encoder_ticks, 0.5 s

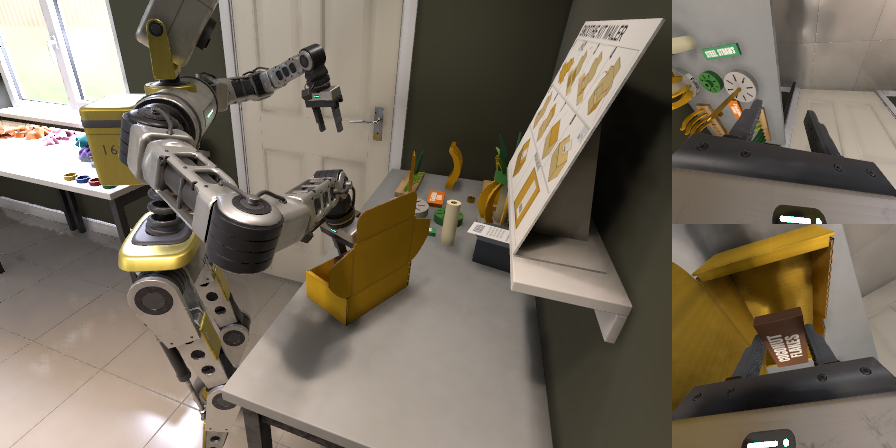R joints 72 57 -90 121 64 -65 33, 417 -172 930, 28 20 -94, -57 82 0, 55. L joints 82 63 -61 119 82 -105 97, 420 280 1117, 27 6 -96, -69 71 -15, 60. Torso joints 468. Base. Camera 273 -894 1407, 13 87 -47, 99 -13 2
2872,2702,1030,3425,2774,1305,2418,55,2982,2766,1358,3404,2985,855,3150,60,468,0,0,2048

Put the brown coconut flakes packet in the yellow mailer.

2777,2657,968,3334,2655,1414,2435,52,2982,2767,1359,3404,2985,856,3150,60,468,0,0,2048
